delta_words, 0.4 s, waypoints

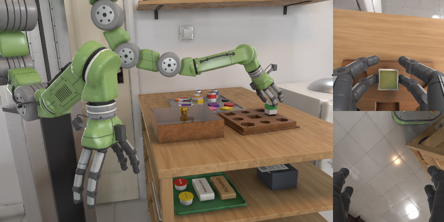R -138 299 520, 0 100 0, 49 0 87, 126, tips 18 -74 147, 18 74 147, -18 74 147, -18 -74 147. L 454 289 1125, 56 82 13, 23 0 -97, 31, tips 18 23 147, 18 -23 147, -18 -24 146, -18 24 147. Base. Camera 1226, -1 27 96, 100 4 0

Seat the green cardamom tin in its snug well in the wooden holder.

R right 0 tipaway 0 L down 15 tipaway 0 open 4t500503500i500497500m500504499r500496499 B500500500
